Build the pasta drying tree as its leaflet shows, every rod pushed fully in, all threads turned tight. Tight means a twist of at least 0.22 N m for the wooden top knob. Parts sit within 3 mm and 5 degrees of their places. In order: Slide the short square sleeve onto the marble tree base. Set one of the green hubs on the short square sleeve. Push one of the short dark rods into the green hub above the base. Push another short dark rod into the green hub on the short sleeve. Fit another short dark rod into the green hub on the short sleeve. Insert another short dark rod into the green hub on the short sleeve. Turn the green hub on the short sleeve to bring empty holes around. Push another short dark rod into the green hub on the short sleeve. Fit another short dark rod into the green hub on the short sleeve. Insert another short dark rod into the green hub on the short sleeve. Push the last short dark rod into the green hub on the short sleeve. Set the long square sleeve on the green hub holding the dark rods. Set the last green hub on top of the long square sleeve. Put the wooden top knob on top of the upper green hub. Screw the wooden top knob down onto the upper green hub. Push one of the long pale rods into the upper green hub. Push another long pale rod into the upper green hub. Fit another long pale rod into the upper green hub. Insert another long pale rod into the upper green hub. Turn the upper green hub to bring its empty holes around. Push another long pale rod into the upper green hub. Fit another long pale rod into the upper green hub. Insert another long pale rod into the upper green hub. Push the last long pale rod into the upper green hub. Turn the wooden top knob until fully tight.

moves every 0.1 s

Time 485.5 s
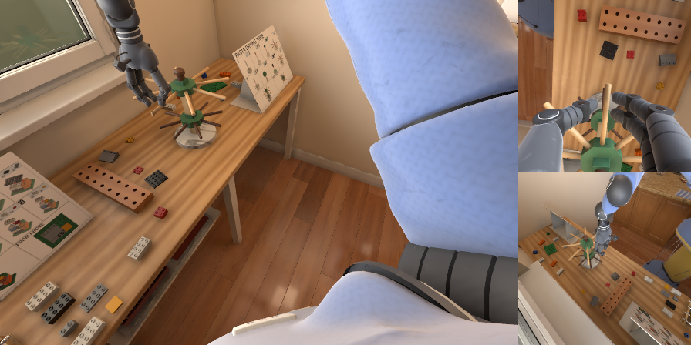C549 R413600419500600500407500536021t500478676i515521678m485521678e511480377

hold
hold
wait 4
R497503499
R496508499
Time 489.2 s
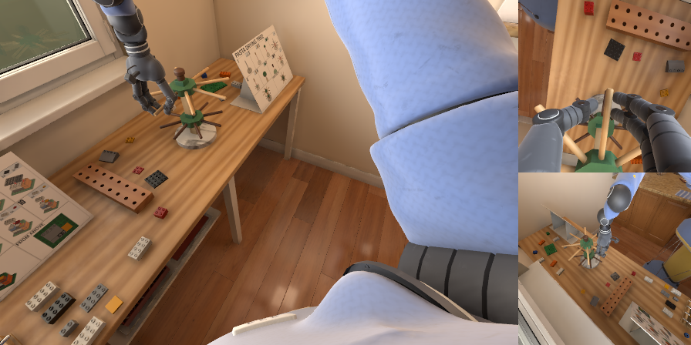C549 R415608418500600500404500527021t500478676i515522678m485521678e513483379

hold
hold
R497499499500502500500i500498500
R495499500500504500500
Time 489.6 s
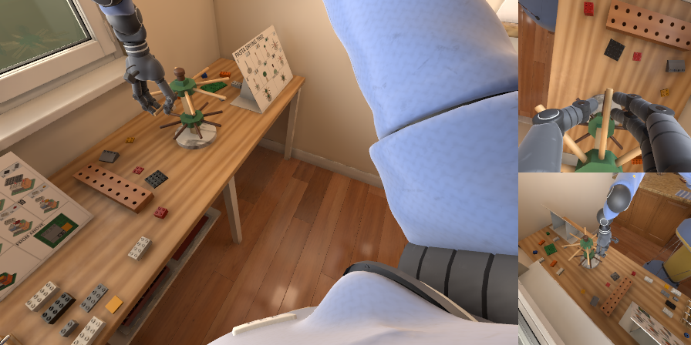C549 R415607418500600500404500528021t500478676i515522678m485521678e512483379

R496499500i500498500
Ri500499500
Ri500501500
Ri500501500
hold
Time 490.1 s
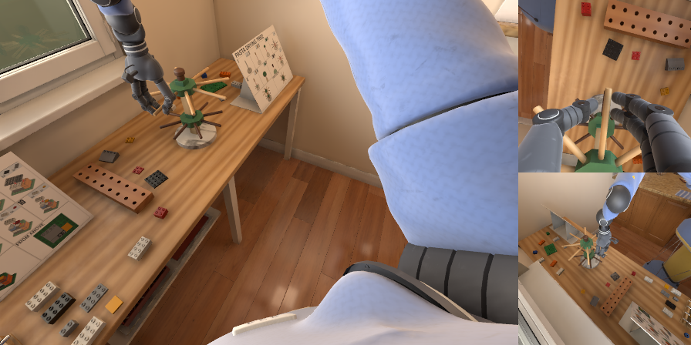C549 R414607418500600500405500530021t500478676i515521678m485521678e511484379

hold
hold
R499491498
R499482498
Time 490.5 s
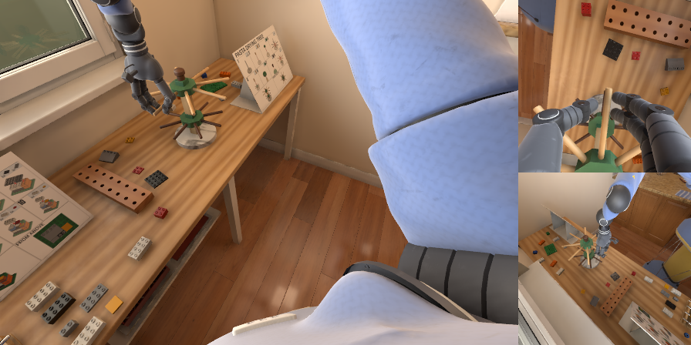C549 R414606418500600500405500530021t500478676i515521678m485521678e511483378

R500472499
R503468499500498500500e502484491
R515477499500489500500
R527489500500480500500e524492502
